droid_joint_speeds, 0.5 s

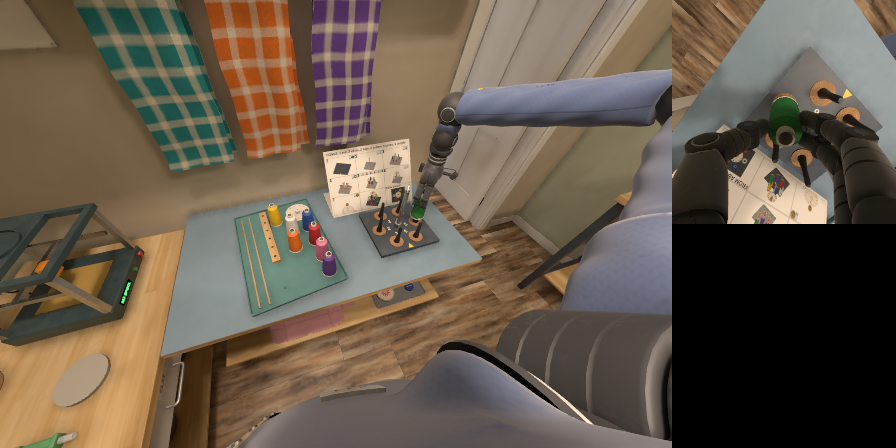R joints 116 66 -131 99 -72 8 -8, 692 -594 152, -1 0 -100, -62 78 1, 35, tips 0 -30 176, 15 28 178, -15 28 178. Torso joints 779. Base. Camera 132 -35 764, 65 -21 -73, -31 -95 0

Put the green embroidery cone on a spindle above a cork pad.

[-0.18, 0.02, 0.12, -0.02, 0.04, -0.08, -0.03, 0.76, 0.000, -0.030, 0.008, 0.000, 0.023, 0.006, 0.000, 0.021, 0.006, 0.003, 0.000, 0.000, 0.000]
